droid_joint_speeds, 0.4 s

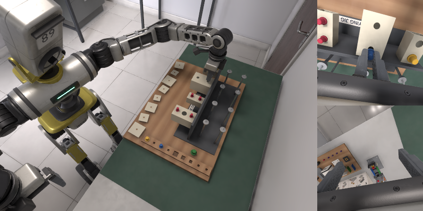R joints 150 36 -125 81 -47 104 -145, 420 -240 370, 0 0 -100, 0 100 0, 110. L joints 101 71 -82 73 88 -109 15, 436 509 196, 0 0 -100, -24 97 0, 11. Torso joints 384. Base. Camera 671 -102 877, -37 41 -83, 74 67 0

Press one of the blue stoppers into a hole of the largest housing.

[0.00, 0.00, 0.00, 0.00, 0.00, 0.00, 0.00, 0.00, -0.02, 0.01, 0.00, 0.01, 0.00, 0.02, 0.00, 1.00, 0.000, 0.000, 0.000, 0.000]
